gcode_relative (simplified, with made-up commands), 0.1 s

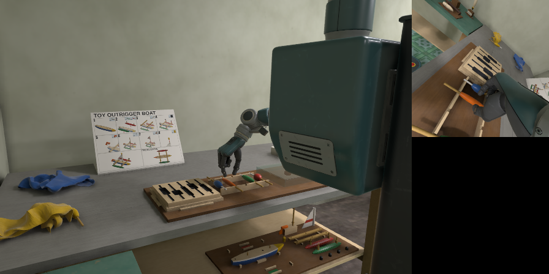R 582 -162 74, 0 -1 -100, 10 100 -1, 13, tips 15 28 124, 15 67 126, 6 44 74, -10 41 65, -22 39 60. Base. Camera -253 473 422, 83 -52 -20, -53 -85 1

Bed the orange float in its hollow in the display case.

G91 G1 X0.3 Y0.2 Z-3.4 A0.0 B0.0 C0.0 S13.1
